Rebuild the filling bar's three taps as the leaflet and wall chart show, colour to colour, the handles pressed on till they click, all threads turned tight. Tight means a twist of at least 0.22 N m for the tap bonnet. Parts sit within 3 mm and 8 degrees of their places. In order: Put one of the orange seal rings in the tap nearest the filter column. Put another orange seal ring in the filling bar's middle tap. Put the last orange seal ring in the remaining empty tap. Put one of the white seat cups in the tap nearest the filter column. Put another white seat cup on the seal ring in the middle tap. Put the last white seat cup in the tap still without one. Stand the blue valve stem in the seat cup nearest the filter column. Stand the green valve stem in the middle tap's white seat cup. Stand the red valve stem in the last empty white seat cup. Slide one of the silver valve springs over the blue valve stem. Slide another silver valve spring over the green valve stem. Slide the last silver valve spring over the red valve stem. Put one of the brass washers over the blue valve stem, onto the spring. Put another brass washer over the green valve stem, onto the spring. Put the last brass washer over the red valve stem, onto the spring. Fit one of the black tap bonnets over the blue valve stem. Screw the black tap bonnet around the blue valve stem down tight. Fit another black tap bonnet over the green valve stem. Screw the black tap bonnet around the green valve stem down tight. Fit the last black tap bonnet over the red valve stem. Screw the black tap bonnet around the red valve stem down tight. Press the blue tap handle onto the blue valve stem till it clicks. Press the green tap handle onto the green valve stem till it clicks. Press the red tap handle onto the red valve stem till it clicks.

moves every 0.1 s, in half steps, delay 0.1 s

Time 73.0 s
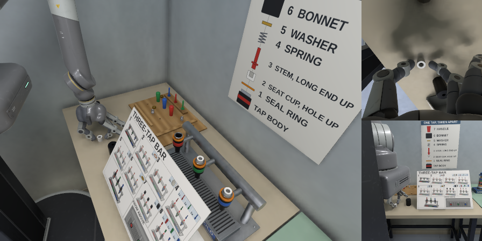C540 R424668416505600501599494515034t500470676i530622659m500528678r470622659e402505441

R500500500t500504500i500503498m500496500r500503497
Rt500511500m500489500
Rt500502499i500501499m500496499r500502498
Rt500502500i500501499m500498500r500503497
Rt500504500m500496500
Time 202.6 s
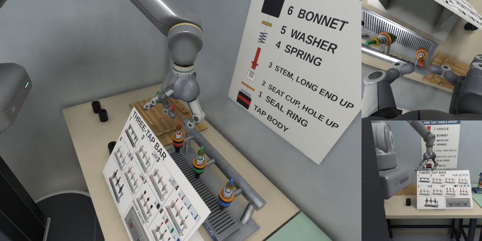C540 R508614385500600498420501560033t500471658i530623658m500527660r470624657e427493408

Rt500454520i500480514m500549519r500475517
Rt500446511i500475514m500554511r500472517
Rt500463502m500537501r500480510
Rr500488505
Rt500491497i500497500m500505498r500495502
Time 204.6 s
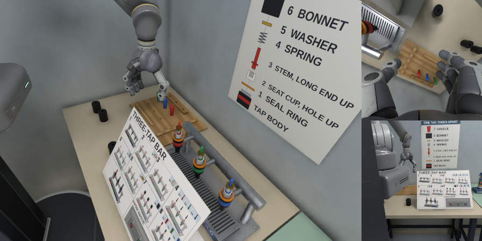C540 R475615427497600500413498549089t500437676i530548678m500549678r470550678e400483420

R424528563502490502500t500511500i500495500m500495500r500495500
R422532562502490502500t500510500i500496500m500496500r500496500
R422532558502490502500t500512500r500498500
R419534554502490504500t500501500i500499500m500499500
R419536552502490502500t500503499i500497499m500497499r500497499
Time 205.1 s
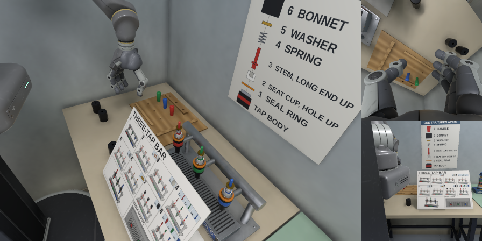C540 R454623445496600501409496540065t500451676i530539678m500539678r470540678e390483426

R419538550500492502500t500504500i500499500m500499500r500499500
R417540548502492502500
R417542544502490502500t500505500m500501500e479510517
R417544540502492502500t500502500i500499500m500499500r500499500
R416544538502492502500t500502500i500501500m500501500r500500499
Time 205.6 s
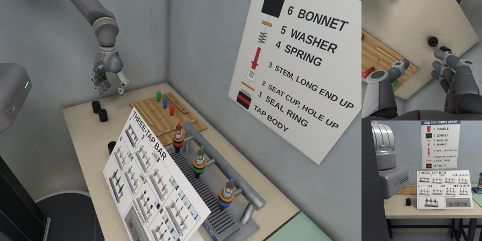C540 R431634459495600501405495532058t500457676i530538678m500538678r470539678e382486431

R416548536502492502500r500500499
R424548529502494502500r500501500
R435546522502496502500t500501500
R455538515
R475530510500498500500
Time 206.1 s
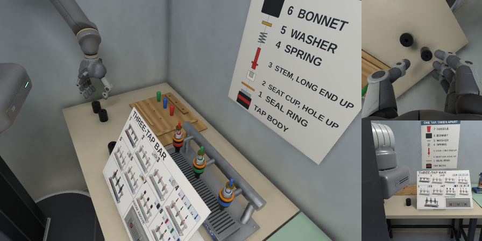C540 R409648468493600502404493526057t500459676i530539678m500539678r470539678e375492439

R490514505
hold
hold
hold
hold
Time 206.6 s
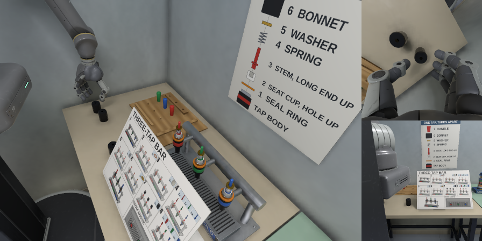C540 R406652469494600501404493525057t500459676i530539678m500539678r470539678e374495441

R502518498
R504536496502500502500
R504542496
R502540498
R498532500
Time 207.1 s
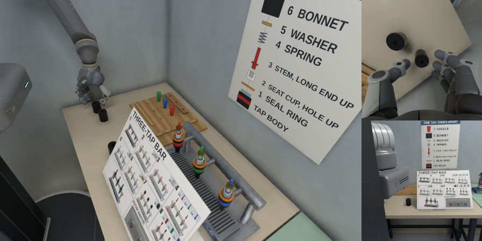C540 R406658468493600502404492526057t500459676i530539678m500539678r470539678e379499444

R500520500
R500510500
hold
hold
Rt500504500i500496500m500496500r500496500
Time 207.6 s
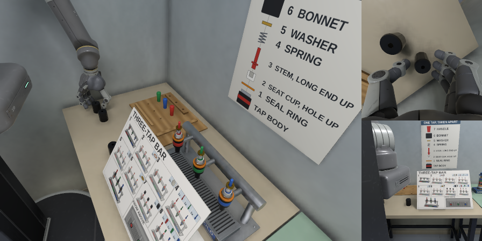C540 R406663469493600502404492525057t500459676i530539678m500539678r470539678e381502446

Rt500512500i500488500m500488500r500488500
Rt500512500i500488500m500488500r500488500
Rt500502500i500499500m500499500r500499500
Rt500506498i500498499m500498499r500498499
Rt500510497i500496499m500494499r500496499
